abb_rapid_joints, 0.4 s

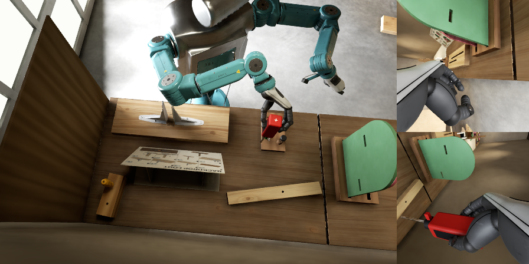R joints 123 13 -75 81 62 -84 1, 594 -33 476, 57 -42 -70, 62 79 4, 36, tips 15 19 124, 22 70 125, 4 71 125. L joints 93 65 -77 115 45 -107 50, 488 429 227, -19 46 -87, -93 -37 0, 5, tips 18 -33 106, 18 -62 107, 6 -44 74. Torso joints 289. Base. Camera 767 -396 1294, -30 15 -94, 42 91 1
T_ROB_R: MoveAbsJ [123.4,12.7,-75.0,80.8,62.1,-84.3,0.8], vmax, fine, tool0;
T_ROB_R: g_MoveTo 36.0;
T_ROB_R: Set_thumb [15.2,19.5,124.4];
T_ROB_R: Set_index [21.7,69.8,125.3];
T_ROB_R: Set_middle [4.1,71.0,124.5];
T_ROB_L: MoveAbsJ [93.2,65.4,-76.8,114.9,45.2,-106.6,49.9], vmax, fine, tool0;
T_ROB_L: g_MoveTo 4.9;
T_ROB_L: Set_thumb [17.8,-32.7,106.5];
T_ROB_L: Set_index [17.9,-61.8,107.5];
T_ROB_L: Set_middle [6.1,-43.5,74.0];
Set_torso [289.1];
Set_base [0.0,0.0,0.0];

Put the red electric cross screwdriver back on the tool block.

T_ROB_R: MoveAbsJ [125.6,23.4,-77.5,89.2,60.9,-94.4,9.0], vmax, fine, tool0;
T_ROB_R: g_MoveTo 20.6;
T_ROB_R: Set_thumb [17.1,52.4,114.4];
T_ROB_R: Set_index [19.9,48.3,117.8];
T_ROB_R: Set_middle [3.8,60.4,121.0];
T_ROB_L: MoveAbsJ [93.2,65.4,-76.8,115.0,45.2,-106.6,49.9], vmax, fine, tool0;
T_ROB_L: g_MoveTo 5.3;
T_ROB_L: Set_index [17.2,-61.6,107.4];
T_ROB_L: Set_middle [5.7,-43.8,73.7];
Set_base [0.0,0.1,0.0];
